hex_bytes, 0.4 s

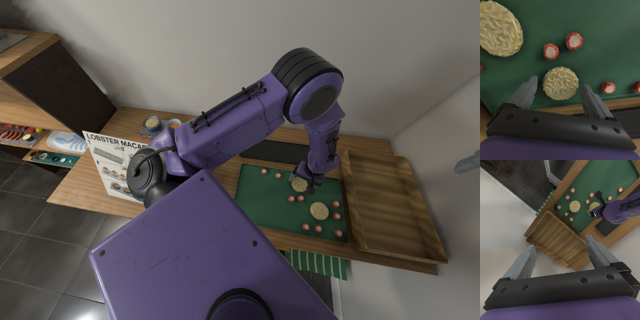R 419 240 89, 0 100 0, -66 0 75, 94. L 271 662 264, 0 100 0, -87 0 50, 84. Base. Head 49 60. Camera 1517, 0 87 50, 100 0 0

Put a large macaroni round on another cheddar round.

8008008008008008000008008018088008008001B7800800800800800
